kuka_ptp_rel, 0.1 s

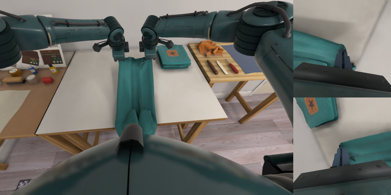R joints 97 13 -111 65 79 -58 -30, 662 -70 936, 49 0 -87, -87 1 -49, 3. L joints 98 11 -113 64 81 -57 -30, 667 67 937, 50 0 -87, 87 0 50, 4. Torso joints 380. Base. Head -6 52. Camera 104 -7 1301, 62 -6 -78, -10 -100 0

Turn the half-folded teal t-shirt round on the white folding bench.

R: PTP_REL {A1 -1.10, A2 -0.84, A3 -0.06, A4 -2.26, A5 -0.54, A6 1.09, A7 -0.73}
R: GRIP(0.0)
L: PTP_REL {A1 -1.09, A2 -0.65, A3 -0.14, A4 -1.91, A5 -0.92, A6 1.35, A7 -0.31}
L: GRIP(0.0)
